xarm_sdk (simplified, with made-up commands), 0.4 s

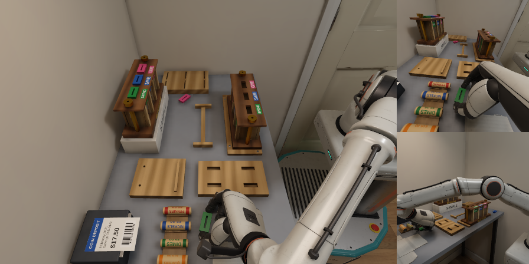R 624 422 23, 49 -9 -87, -16 -99 2, 30, tips 22 31 177, 21 103 178, 9 61 105, -14 57 94, -30 55 85. Base. Camera 609 644 620, 9 -67 -73, -99 -10 -3
arm.set_servo_cartesian([623.8, 422.1, 22.7, 178.8, -29.9, -8.5])
arm.set_gripper_position(184)
arm.move_thumb(21.6, 31.5, 176.7)
arm.move_index(21.4, 103.3, 178.1)
arm.move_middle(8.7, 61.4, 105.4)
arm.move_ring(-13.9, 57.3, 93.9)
arm.move_little(-29.9, 55.3, 84.5)
base.move(0.0, 0.0, 0.0)

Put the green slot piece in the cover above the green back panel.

arm.set_servo_cartesian([623.2, 422.6, 49.1, 178.8, -29.9, -8.5])
arm.set_gripper_position(77)
arm.move_thumb(22.5, 46.8, 173.5)
arm.move_index(23.4, 88.8, 174.9)
arm.move_middle(8.8, 61.5, 97.3)
arm.move_ring(-13.8, 57.2, 87.1)
arm.move_little(-29.1, 56.4, 78.1)
